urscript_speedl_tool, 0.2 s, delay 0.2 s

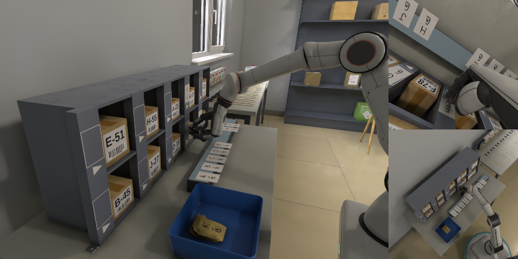R 2 385 996, -86 40 32, 37 91 -17, 0, tips 21 55 177, 34 74 178, 9 76 178, -14 57 91, -30 56 83. Base. Camera 485, 0 36 93, 100 -1 0

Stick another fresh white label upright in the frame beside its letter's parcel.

speedl(in_tool([-0.002, 0.022, 0.012, 0.00, 0.00, 0.00]), a=5)
rq_move(255)
set_thumb([0.000, 0.000, 0.000])
set_index([0.000, 0.000, 0.000])
set_middle([0.000, 0.000, 0.000])
set_ring([0.000, 0.000, 0.000])
set_little([0.000, 0.000, 0.000])
set_base([0.000, 0.000, 0.00])
